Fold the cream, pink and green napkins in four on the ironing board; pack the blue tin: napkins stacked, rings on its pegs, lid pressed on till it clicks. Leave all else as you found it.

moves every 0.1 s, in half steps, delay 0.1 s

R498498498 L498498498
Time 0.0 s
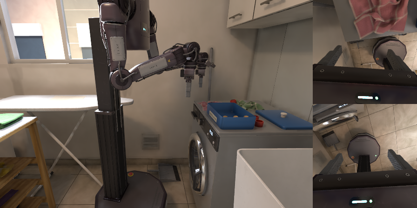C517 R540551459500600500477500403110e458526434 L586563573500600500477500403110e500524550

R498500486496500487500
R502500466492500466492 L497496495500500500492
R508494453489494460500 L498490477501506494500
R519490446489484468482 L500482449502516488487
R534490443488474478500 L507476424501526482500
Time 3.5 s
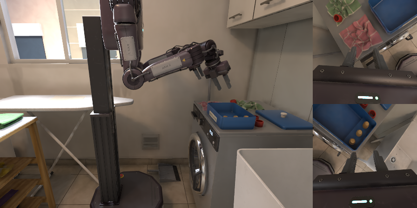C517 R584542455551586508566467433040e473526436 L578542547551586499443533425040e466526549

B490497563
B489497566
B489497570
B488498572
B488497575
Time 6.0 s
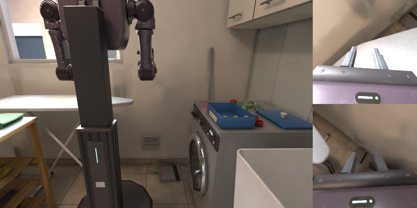C517 R473542601495586551571467562040e486526488 L380542600504586551572533439040e372526490

B489497567
B490497564
B490498560
B491498556
B492498552
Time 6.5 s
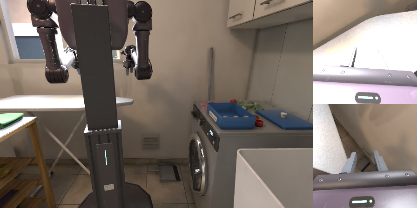C517 R440542602483586548554467577040e480526496 L351542579492586550584533458040e370526469

B492498549
B493499545
B494499540
B494499535
B494499531
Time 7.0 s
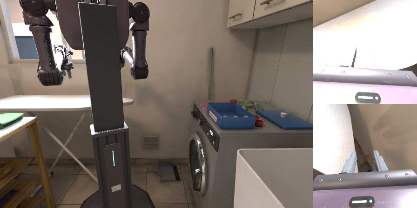C517 R417542598475586545540467586040e474526501 L333542560483586548591533473040e371526455

B496499527
B497499523
B497499518
B498500512
B499500507
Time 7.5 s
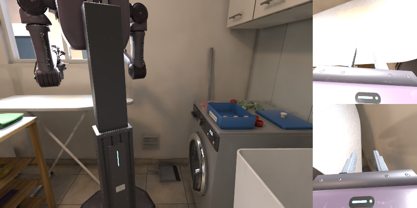C517 R406542595471586542532467589040e471526503 L325542549479586546593533481040e373526447

hold
hold
hold
R488510478498494498500 L499510504495520507500
R473520457499486494500 L499520508487540516500
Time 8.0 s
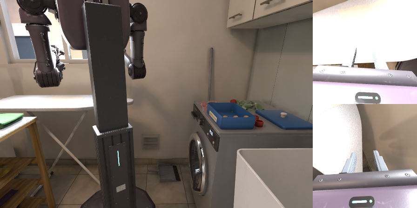C517 R405542594470586542531467589040e471526504 L325542549479586546592534480040e373526446

R468524450497484493500 L496524510485548518500
R468524450497484493500 L496522510485548518500
R466524450497482493500 L496524510485546518500
R468524450497482493500 L496524510485546520500
R468522450497484493500 L496524510485548518500
